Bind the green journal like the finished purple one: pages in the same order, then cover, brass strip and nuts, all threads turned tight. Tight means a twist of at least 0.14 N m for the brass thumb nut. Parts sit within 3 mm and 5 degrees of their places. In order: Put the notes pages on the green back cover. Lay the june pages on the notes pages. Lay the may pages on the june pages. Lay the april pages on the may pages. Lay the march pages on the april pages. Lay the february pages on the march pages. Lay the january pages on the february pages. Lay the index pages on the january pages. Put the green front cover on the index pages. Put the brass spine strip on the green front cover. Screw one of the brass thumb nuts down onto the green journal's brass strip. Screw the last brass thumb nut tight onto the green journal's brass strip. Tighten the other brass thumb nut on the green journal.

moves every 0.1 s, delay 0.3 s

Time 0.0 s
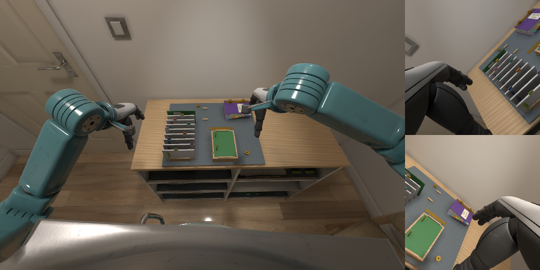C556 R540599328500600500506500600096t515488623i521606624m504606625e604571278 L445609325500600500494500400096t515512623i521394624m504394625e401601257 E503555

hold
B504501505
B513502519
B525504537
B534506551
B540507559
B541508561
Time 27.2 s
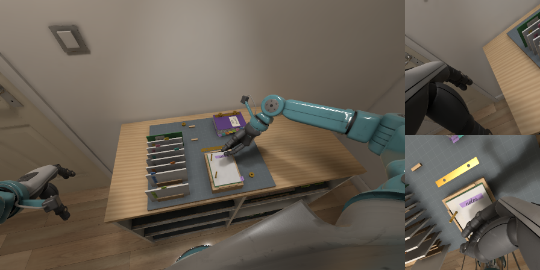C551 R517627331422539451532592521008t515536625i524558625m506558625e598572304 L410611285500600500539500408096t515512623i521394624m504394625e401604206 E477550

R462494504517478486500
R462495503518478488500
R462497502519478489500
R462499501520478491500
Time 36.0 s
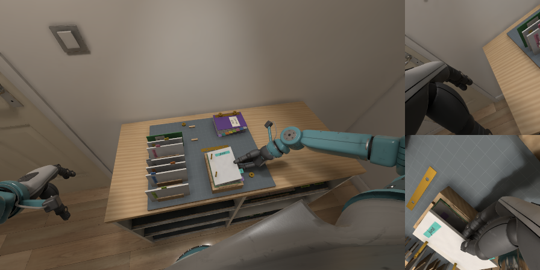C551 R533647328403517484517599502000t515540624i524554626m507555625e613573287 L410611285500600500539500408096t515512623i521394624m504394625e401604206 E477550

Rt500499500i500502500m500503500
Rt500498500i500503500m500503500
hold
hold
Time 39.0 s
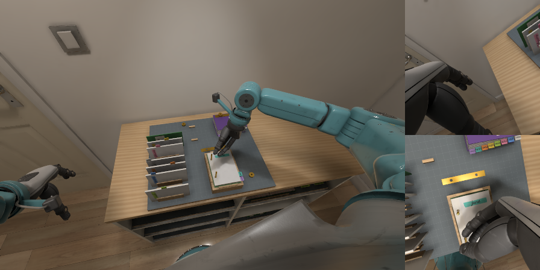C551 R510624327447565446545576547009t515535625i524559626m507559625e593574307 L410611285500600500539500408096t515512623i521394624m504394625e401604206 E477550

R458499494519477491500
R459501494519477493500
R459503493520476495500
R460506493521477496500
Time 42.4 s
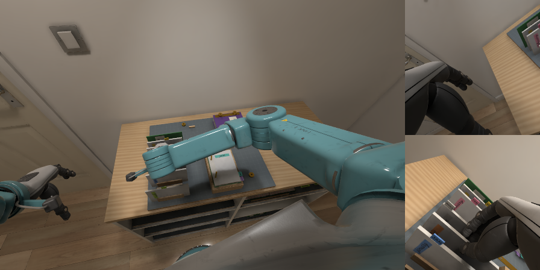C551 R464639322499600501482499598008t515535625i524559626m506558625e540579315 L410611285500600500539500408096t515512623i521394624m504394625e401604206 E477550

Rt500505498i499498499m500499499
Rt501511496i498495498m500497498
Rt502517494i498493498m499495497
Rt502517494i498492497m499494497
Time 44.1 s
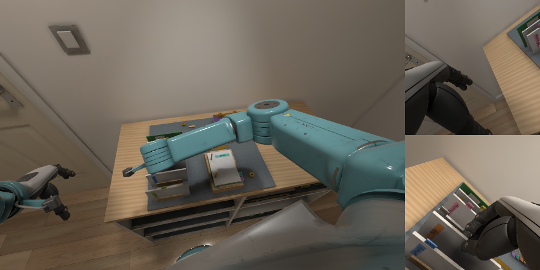C551 R464628322499600500482500598000t515540624i524554625m506555625e540573318 L410611285500600500539500408096t515512623i521394624m504394625e401604206 E477550

R517479519484517499500e510484507
R522493521481519500500e517488507
R526500521480520501500e522495505
R529504520480521502500e526503502
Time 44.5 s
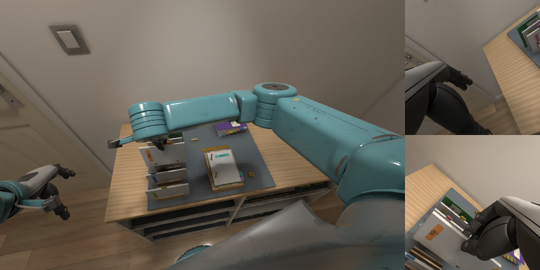C551 R467610324500600491491509599000t515540624i524554625m506555625e540566321 L410611285500600500539500408096t515512623i521394624m504394625e401604206 E477550

R532506519480521504500
R535508517480521506500
R537510514481520507500
R538511511482520509500
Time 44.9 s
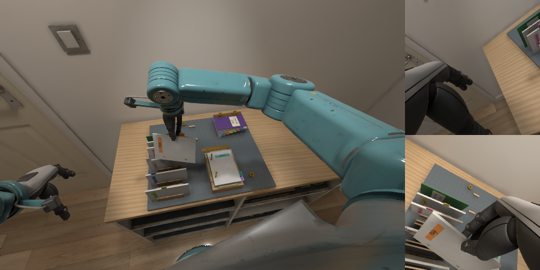C551 R477608332492593464519537591000t515540624i524554625m506555625e549563323 L410610285500600500539500408096t515512623i521394624m504394625e401604206 E477550

R540513508483521510500
R541515505483521511500
R541517502484520513500
R541519499486520514500
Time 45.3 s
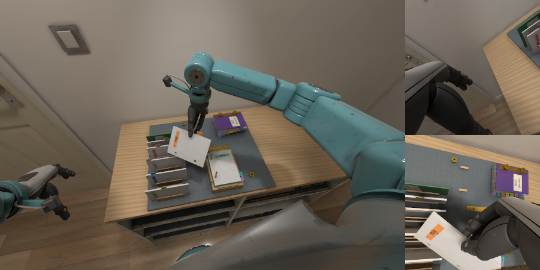C551 R492612337468577445538564567000t515540624i524554625m506555625e566568320 L410610285500600500539500408096t515512623i521394624m504394625e401604206 E477550

R540520495487520515500
R539521492487520516500
R537523490489520517500
R535524487490520517500
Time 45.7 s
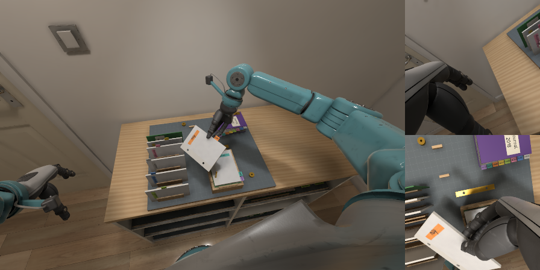C551 R510619338434551445539586534000t515540624i524554625m506555625e592574308 L410610285500600500539500408096t515512623i521394624m504394625e401604206 E477550

R532523485492520518500
R529522485494519517500
R523519487496516514500
R515515490497511510500
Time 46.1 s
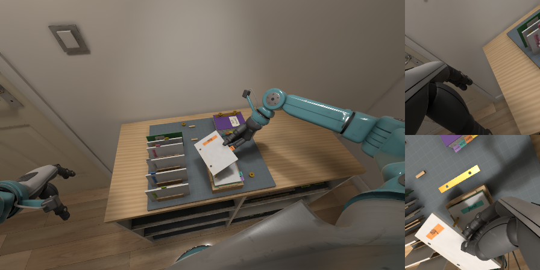C551 R523626334413527460524596511000t515540624i524554625m506555625e606573296 L410610285500600500539500408096t515512623i521394624m504394625e401604206 E477550

R508510495498506506500
R502506498
R499503499
R500502500
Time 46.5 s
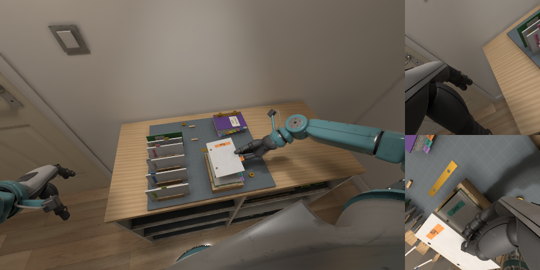C551 R533634330402504481504600501000t515540624i524554625m506555625e615571285 L410610285500600500539500408096t515512623i521394624m504394625e401604206 E477550

R500501500
hold
Rt502514495m500493497
hold
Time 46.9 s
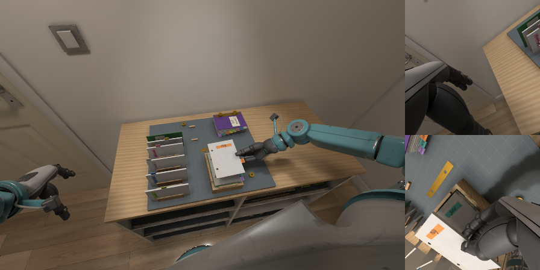C551 R533635330402503482503600501000t515540624i524554625m506555625e615572284 L410610285500600500539500408096t515512623i521394624m504394625e401604206 E477550

R500500500500500499500
R500501499499501496500
R500503499498502494500
R500506499
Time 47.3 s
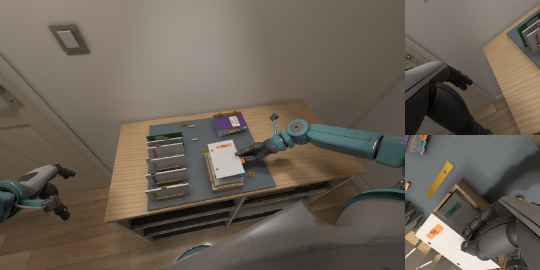C551 R533635330402503482503600501000t515540624i524554625m506555625e614572284 L410610285500600500539500408096t515512623i521394624m504394625e401604206 E477550

R500508499
R500510499500500499500
R500511500500500498500
R499513500501500495500
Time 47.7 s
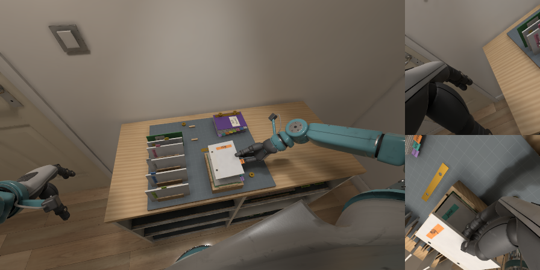C551 R533637329402509484509600499000t515540624i524554625m507555625e615571285 L410610285500600500539500408096t515512623i521394624m504394625e401604206 E477550

R499515500501500492500
R499510500
hold
hold
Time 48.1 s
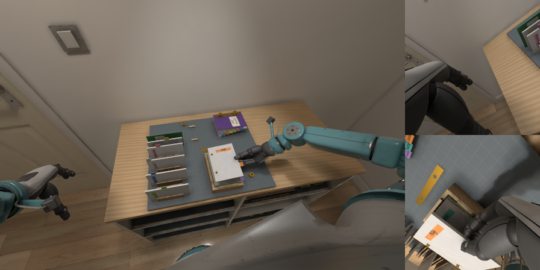C551 R533642329402512484513599499000t515540624i524554625m507555625e613574285 L410610285500600500539500408096t515512623i521394624m504394625e401604206 E477550

hold
Rt501507497i499496498m499496498
Rt501500500i500499500m500499500
Rt500499500i500501500m500501500
Rt500499500i500502500m500502500
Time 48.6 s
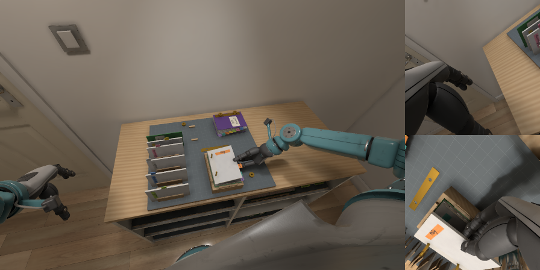C551 R533645329403517484517599500000t515539624i524554625m507555625e613574286 L410610285500600500539500408096t515512623i521394624m504394625e401604206 E477550

Rt500499500i500503500m500503500
Rt500498500
Rm500502500
hold
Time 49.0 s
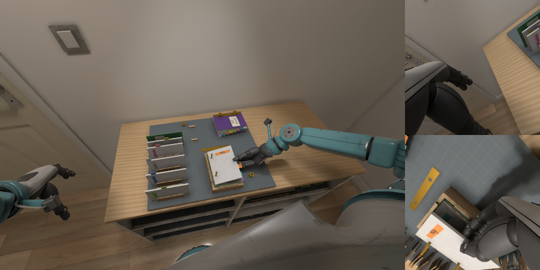C551 R533645329403517484517599500004t515537624i524556625m506557625e612574286 L410610285500600500539500408096t515512623i521394624m504394625e401604206 E477550

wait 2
R501499500
hold
R502501501
R503502501m500499500
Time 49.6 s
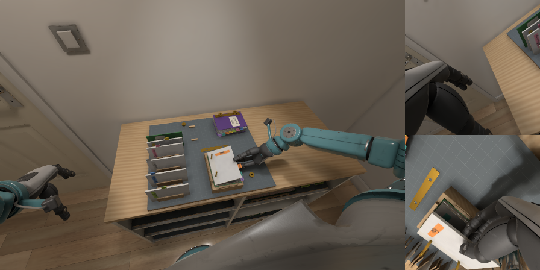C551 R533645329403517484517599500008t515535625i524558626m506559625e613574286 L410610285500600500539500408096t515512623i521394624m504394625e401604206 E477550

R506503501
R508504501
R510503502
R513500503
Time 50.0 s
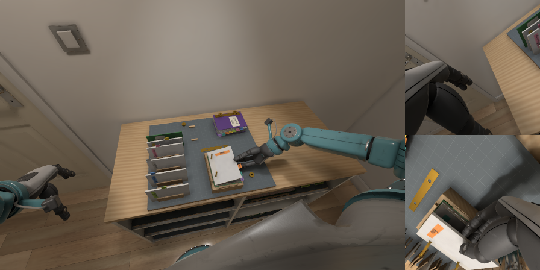C551 R534645329403517484517599499008t515535624i524558626m506559625e613574286 L410610285500600500539500408096t515512623i521394624m504394625e401604206 E477550

R512492502501500499500
R506481501502499500500
R494470503502494497500
R481463506503488492500
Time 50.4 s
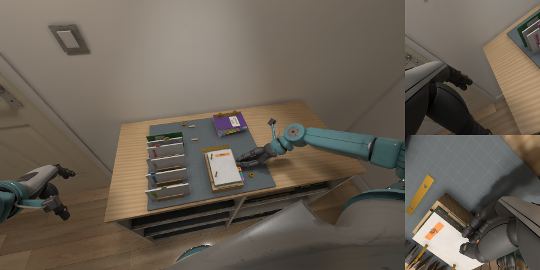C551 R538646330403517484517599500008t515535624i524558626m506558625e613574285 L410610285500600500539500408096t515512623i521394624m504394625e401604206 E477550

R469465510505482487500
R461473512507479483500
R457479514509477482500
R455482514510477482500
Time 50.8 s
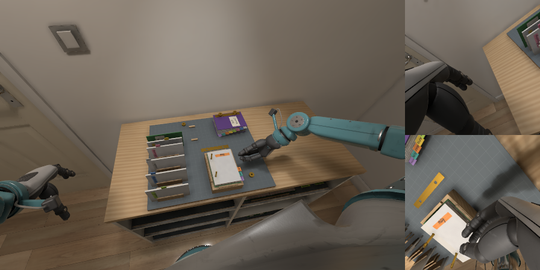C551 R535633332407526473525597507008t515535624i524558626m506558625e613568291 L410610285500600500539500408096t515512623i521394624m504394625e401604206 E477550

R455485513512477482500
R455487512514476484500
R455489511515476485500
R455492510516477486500
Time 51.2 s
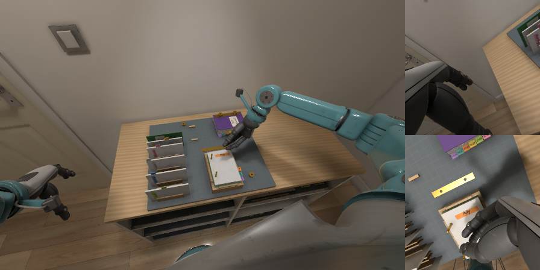C551 R517625336431553451543585531008t515535624i524558626m506558625e592575306 L410610285500600500539500408096t515512623i521394624m504394625e401604206 E477550

R455494510517477488500
R455497509518477490500
R455500508519477491500e453489510
R456502508520477493500
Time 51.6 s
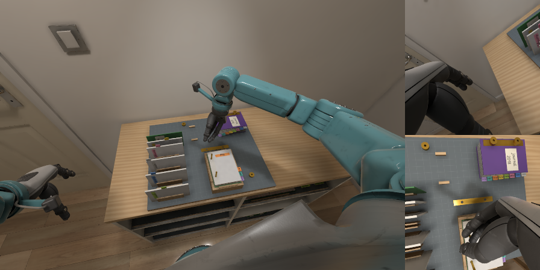C551 R501622341460574446544567560008t515535624i524558626m506558625e574575316 L410610285500600500539500408096t515512623i521394624m504394625e401604206 E477550

R457504508520477495500
R458507507520477497500
R459510507520477499500
R461512506520478500500
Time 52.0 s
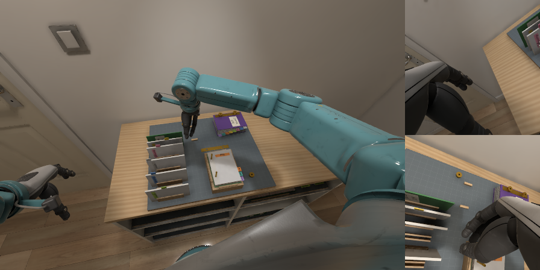C551 R481622346491593464523537590008t515535624i524558626m506558625e549570320 L410611285500600500539500408096t515512623i521394624m504394625e401604206 E477550

R468514505516482501500
R477516503511487502500
R488515502507492502500
R496511501
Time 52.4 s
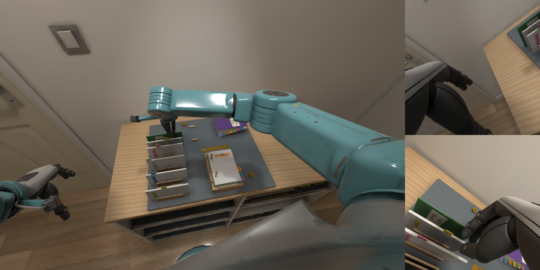C551 R466626350501599488495512599008t515535624i524558626m506558625e540571319 L410611285500600500539500408096t515512623i521394624m504394625e401604206 E477550

R499506500
hold
hold
hold
